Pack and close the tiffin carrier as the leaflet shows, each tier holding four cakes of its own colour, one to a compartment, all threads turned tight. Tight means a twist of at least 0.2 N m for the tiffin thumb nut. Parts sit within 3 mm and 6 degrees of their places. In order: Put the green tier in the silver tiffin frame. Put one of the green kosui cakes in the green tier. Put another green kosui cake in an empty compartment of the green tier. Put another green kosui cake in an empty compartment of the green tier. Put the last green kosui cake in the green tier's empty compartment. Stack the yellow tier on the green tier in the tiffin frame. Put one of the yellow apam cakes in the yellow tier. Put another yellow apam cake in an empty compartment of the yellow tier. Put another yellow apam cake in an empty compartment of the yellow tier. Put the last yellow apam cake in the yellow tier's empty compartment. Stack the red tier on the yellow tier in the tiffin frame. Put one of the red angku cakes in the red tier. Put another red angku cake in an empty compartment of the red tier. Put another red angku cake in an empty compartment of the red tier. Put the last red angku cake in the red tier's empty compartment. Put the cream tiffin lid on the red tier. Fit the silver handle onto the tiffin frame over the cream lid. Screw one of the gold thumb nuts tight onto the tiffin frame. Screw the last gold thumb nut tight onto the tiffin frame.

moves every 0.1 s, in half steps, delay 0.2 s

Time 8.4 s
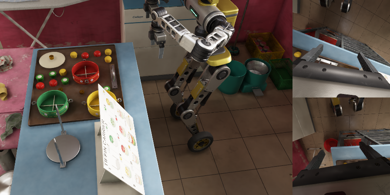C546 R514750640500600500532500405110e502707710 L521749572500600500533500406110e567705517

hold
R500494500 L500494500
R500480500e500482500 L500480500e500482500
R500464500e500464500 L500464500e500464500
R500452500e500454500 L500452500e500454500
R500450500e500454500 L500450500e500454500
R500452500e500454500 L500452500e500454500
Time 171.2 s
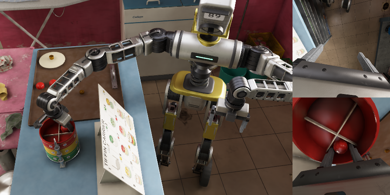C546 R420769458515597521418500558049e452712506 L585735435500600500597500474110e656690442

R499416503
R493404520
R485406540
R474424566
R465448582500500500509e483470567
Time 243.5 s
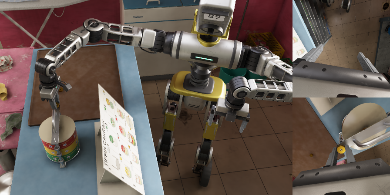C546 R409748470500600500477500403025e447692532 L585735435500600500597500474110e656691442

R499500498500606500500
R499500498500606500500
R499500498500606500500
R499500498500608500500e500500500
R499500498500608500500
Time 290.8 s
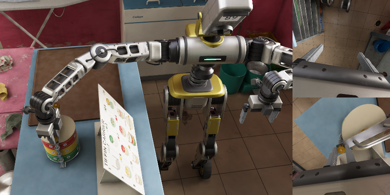C546 R417748426500600500522500598025e458689485 L617735443500600500600500507110e682691473

R502500499499610498500
R502500499501610497500
R502500499502608499500
R500500500500608500500
R500500500500602500500
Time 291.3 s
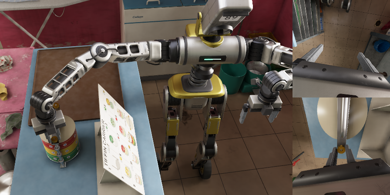C546 R417748426500600500594500534025e459689484 L617735443500600500600500507110e682691473

R500500500500566500500e499502503
R500500500500526500500
hold
hold
R500500500500500500510
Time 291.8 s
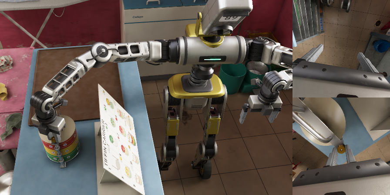C546 R417748426500600500594500466025e459688484 L617735443500600500600500507110e682691473

hold
hold
hold
R499500498500492500500
R500500500500454500500
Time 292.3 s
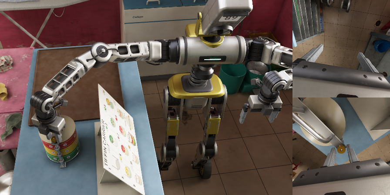C546 R417748426500600500594500466035e459688484 L617735443500600500600500507110e682691473

R500500500500414500500
R500500500500394500500
R500500500500392500500
R500500500500390500500
R501500502500390500500
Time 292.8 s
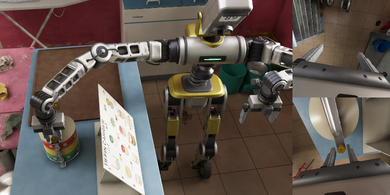C546 R417748426500600500596500527035e459688484 L617735443500600500600500507110e682691473

R500500500500390500500
R500500500500390500500
R498500501500390500500
R500500500500390500500e494508502
R500500500500390500500
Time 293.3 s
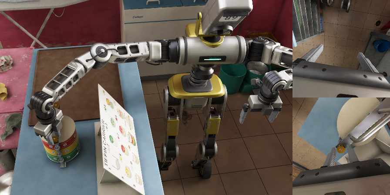C546 R417748426500600501529499596035e458689484 L617735443500600500600500507110e682691473

R500500500500392500500
R500500500500392500500
R500500500500390500500
R500502500500390500500
R500500500500390500500
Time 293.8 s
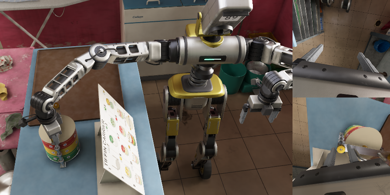C546 R417748426500600501435499576035e458690485 L617735443500600500600500507110e682691473

R500500500500390500500
R500500500500390500500e495510508
R499500498500390500500
R498500501500390500500
R500500500499390498500
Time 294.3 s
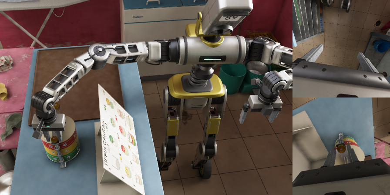C546 R417748426499600500401499486035e457691486 L617735443500600500600500507110e682691473

R500500500499390498500
R499500498500392500500
R500500500498392501500
R500500500500390500500
R500500500500390500500
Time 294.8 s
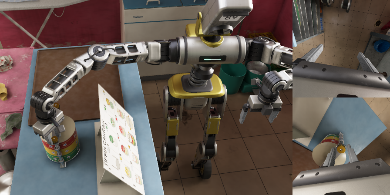C546 R417748426500600500459500409035e457692486 L617735443500600500600500507110e682691473

R502500499500390500500
R500500500500398500500e500508504
R500500500500434500500
hold
R500500500500496500500
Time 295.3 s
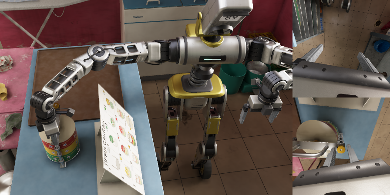C546 R417748426500600499550499414035e456693486 L617735443500600500600500507110e682691473

R500500500500500500465
hold
hold
hold
R500500500500508500500
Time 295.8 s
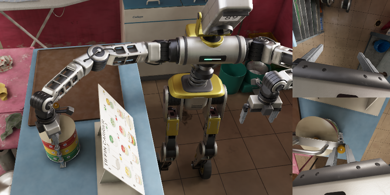C546 R417748426501600500554499416025e456693486 L617735443500600500600500507110e682691473

R500500500500544500500
R500500500500584500500
R500500500500606500500
R500500500500610500500
R500500500500610500500
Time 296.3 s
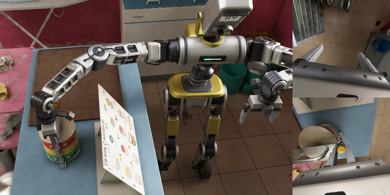C546 R417748426500600499516499401025e456693486 L617735443500600500600500507110e682691473

R500500500500610500500e498504501
R500500500500610500500
R498500501500610500500
R501500502500610500500
R501500502500610500500
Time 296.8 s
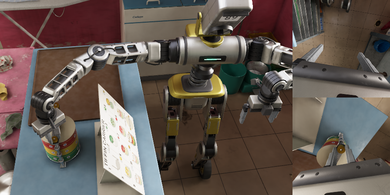C546 R417748426499600499425499433025e456693487 L617735443500600500600500507110e682691473

R501500502500610500500
R501500502500610500500
R501500502501610497500
R501500502501610497500
R501500502500610500500
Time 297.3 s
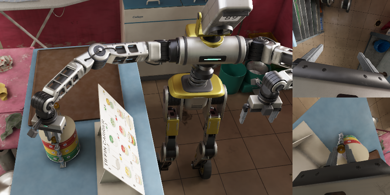C546 R417748426499600500404499527025e457691486 L617735443500600500600500507110e682691473

R501500502500610500500e498500501
R501500502502610499500
R501500502502610499500
R501500502500608500500
R501500502500608500500
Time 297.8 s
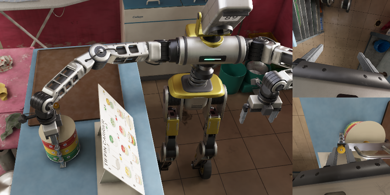C546 R417748426500600501472499596025e458690485 L617735443500600500600500507110e682691473

R501500502500610500500
R501500502502610499500e501502497
R501500502502610499500
R501500502500610500500
R501500502500610500500
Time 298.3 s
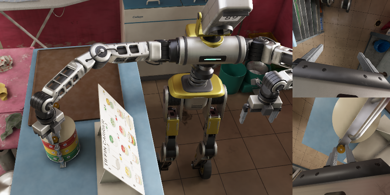C546 R417748426500600500565500576025e458689485 L617735443500600500600500507110e682691473

R500500500499610498500
R500500500501610497500
R500500500502602499500
R500500500500566500500
hold
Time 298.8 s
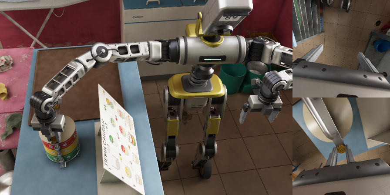C546 R417748426501600500599499486025e459688484 L617735443500600500600500507110e682691473

hold
hold
R500500500500500500510
hold
hold
hold
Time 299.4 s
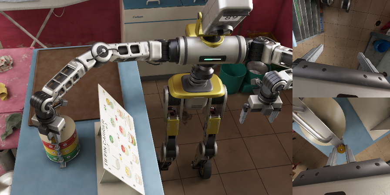C546 R417748426501600500594499467029e459687484 L617735443500600500600500507110e682691473

R500500500500476500500
R500500500500434500500
R500500500500402500500
R500500500500392500500e496512506
R500500500500390500500
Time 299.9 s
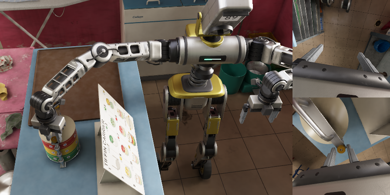C546 R417748426501600500599499488035e459688484 L617735443500600500600500507110e682691473

R499500503500390500500
R500500500500390500500
R500500500498390501500
R499500498498392501500
R500500500501392502500
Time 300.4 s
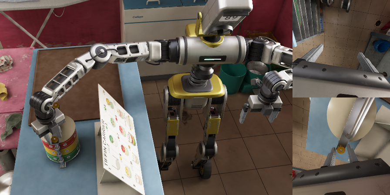C546 R417748426501600501564499577035e458690484 L617735443500600500600500507110e682691473

R500500500501390502500
R500498500500390500500
R500500500500390500500
R500500500500390500500
R500500500500392500500e494510507
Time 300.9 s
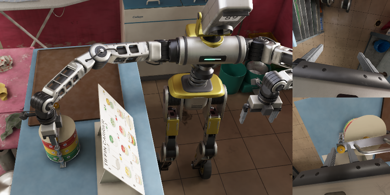C546 R417748426500600501470499595035e458690485 L617735443500600500600500507110e682691473

R500500500500392500500
R500502500500390500500
R499500498500390500500
R500500500500390500500
R500500500500392500500
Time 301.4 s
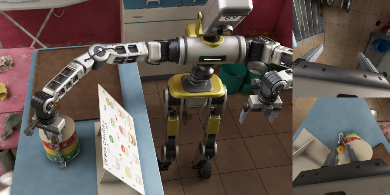C546 R417748426499600500403499526035e457691486 L617735443500600500600500507110e682691473

R500500500500392500500
R500500500500390500500
R500500500500390500500
R500500500500390500500
R500500500500390500500e496510501
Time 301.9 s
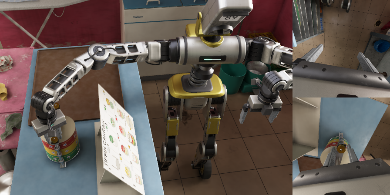C546 R417748426499600500426499433035e457692486 L617735443500600500600500507110e682691473

R500500500500390500500
R500500500500392500500
R500500500500392500500
R500500500500414500500
R500500500500456500500
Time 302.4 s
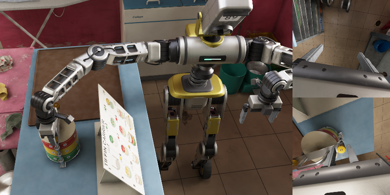C546 R417748426500600499517499401035e456693487 L617735443500600500600500507110e682691473

hold
hold
R500500500500502500465
hold
hold
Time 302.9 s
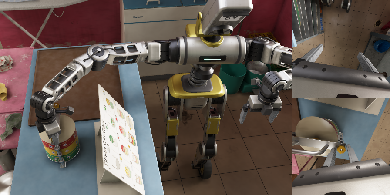C546 R417748426500600499553499415035e456693487 L617735443500600500600500507110e682691473

hold
R500500500500524500500
R500500500500566500500
R500500500500598500500
R500500500502608499500
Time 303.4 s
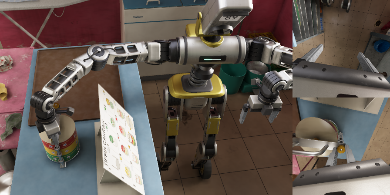C546 R417748426500600499548499412025e456693487 L617735443500600500600500507110e682691473

R500500500502610499500e501504497
R500500500500610500500
R500500500498610501500
R500500500500610500500
R500500500500610500500
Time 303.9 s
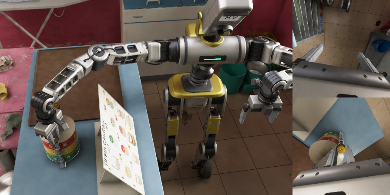C546 R417748426500600500456500410025e456693486 L617735443500600500600500507110e682690473

R500500500500610500500
R500500500500610500500
R501500502500610500500
R501500502500608500500
R501500502500608500500
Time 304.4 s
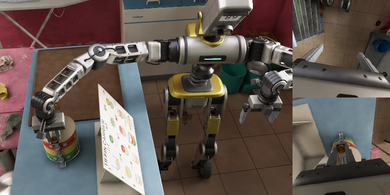C546 R417748426499600500401499489025e457691486 L617735443500600500600500507110e682690473

R501500502500610500500e499504496
R501500502500610500500
R501500502500610500500
R501500502499610498500
R501500502499610498500
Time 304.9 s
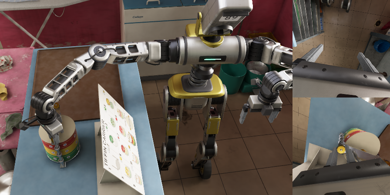C546 R417748426499600500437499578025e457691486 L617735443500600500600500507110e682691473

R501500502502610499500
R501500502502610499500
R501500502500610500500
R501500502500610500500
R501500502502610499500e501502497
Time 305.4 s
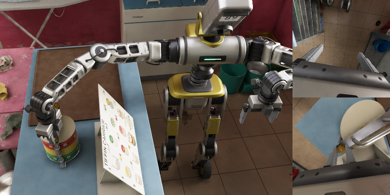C546 R417748426500600500532500595025e458690485 L617735443500600500600500507110e682691473

R501500502502610499500
R501500502499610498500
R500500500499610498500
R500500500499610498500
R500500500502586499500
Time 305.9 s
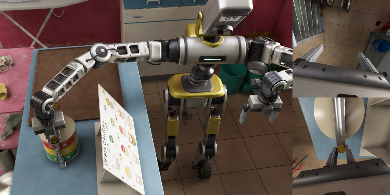C546 R417748426500600500597500524025e458689485 L617735443500600500600500507110e682691473

R500500500500542500500
R500500500500512500500
hold
hold
R500500500500498500510
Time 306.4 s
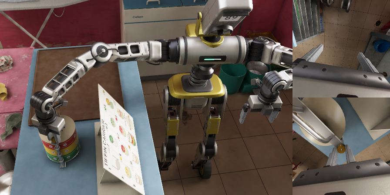C546 R417748426500600500594499465025e459688484 L617735443500600500600500507110e682691473

hold
R500500500500500500500
hold
R500500500500476500500
R501500502500434500500
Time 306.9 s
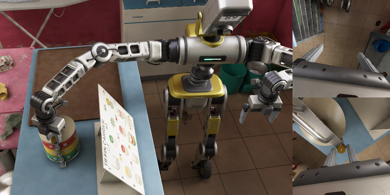C546 R417748426500600500594500466035e459688484 L617735443500600500600500507110e682691473

R501500502500402500500
R500500500500392500500
R500500500500390500500e496512501
R500500500500390500500
R498500501500390500500
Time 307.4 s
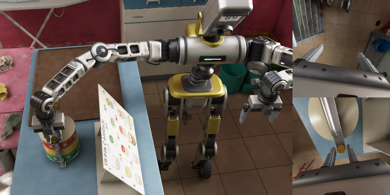C546 R417748426501600500597499526035e459688484 L617735443500600500600500507110e682691473

R500500500500390500500
R501500497500390500500
R500500500500390500500
R498500501498390501500
R500500500498390501500
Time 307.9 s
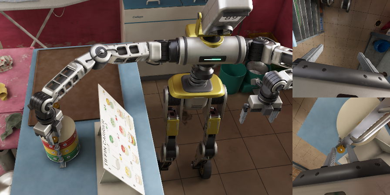C546 R417748426501600501530499595035e458690484 L617735443500600500600500507110e682691473

R500500500500390500500
R500500500500390500500
R500500500500392500500e495510508
R500500500498392501500
R500502500500390500500
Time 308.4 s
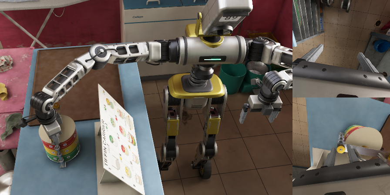C546 R417748426500600501435499576035e458690485 L617735443500600500600500507110e682691473

R499500498500390500500
R499500498500390500500
R500500500500390500500
R500500500500390500500
R500500500500390500500
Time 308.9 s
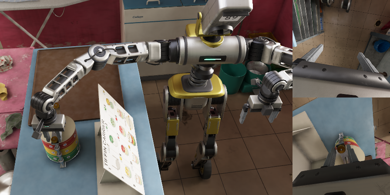C546 R417748426500600500401500486035e457692486 L617735443500600500600500507110e682691473

R500500500500390500500
R500500500500390500500
R500500500500390500500
R500500500500390500500e496510501
R500500500500392500500
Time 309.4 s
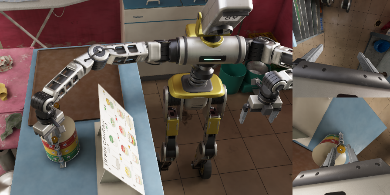C546 R417748426499600500459500409035e457692486 L617735443500600500600500507110e682691473

R500500500500392500500
R500500500500414500500
R500500500500456500500
hold
hold
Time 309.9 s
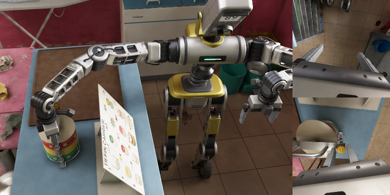C546 R417748426500600499549500413035e456693487 L617735443500600500600500507110e682691473

R500500500500500500466
hold
hold
hold
R500500500500524500500
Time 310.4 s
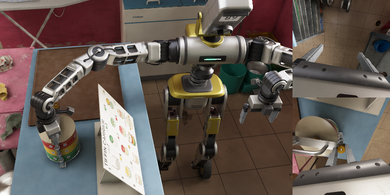C546 R417749426500600499554500416025e456693487 L617735443500600500600500507110e682691473

R500500500500566500500
R500500500499596498500
R500500500499604498500
R500500500500606500500
R500500500500606500500e499502503
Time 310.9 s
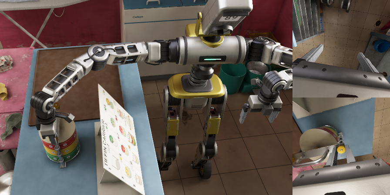C546 R417749426500600499507499400025e456693486 L617735443500600500600500507110e682691473

R500500500500606500500
R500500500500606500500
R500500500500608500500
R500500500500608500500
R500500500500606500500
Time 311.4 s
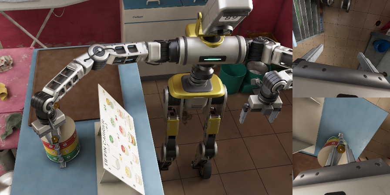C546 R417749426499600500422499438025e456692487 L617735443500600500600500507110e682691473

R500500500500606500500
R501500502500606500500e497502499
R501500502499606498500
R501500502499606498500
R500500500500608500500
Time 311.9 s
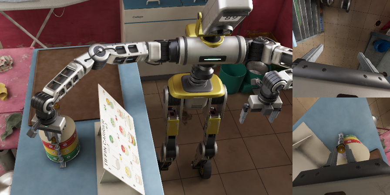C546 R417749426499600500405499530025e457691486 L617735443500600500600500507110e682691473

R500500500502608499500
R501500502502606499500
R501500502500606500500
R501500502500606500500
R501500502500606500500e499500498
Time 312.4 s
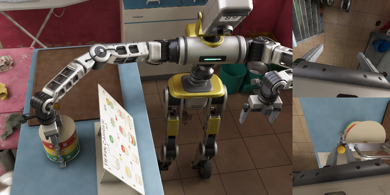C546 R417749426500600500472500596025e458690485 L617735443500600500600500507110e682691473

R500500500502606499500
R501500502500608500500
R501500502500608500500
R501500502499608498500
R501500502501606497500
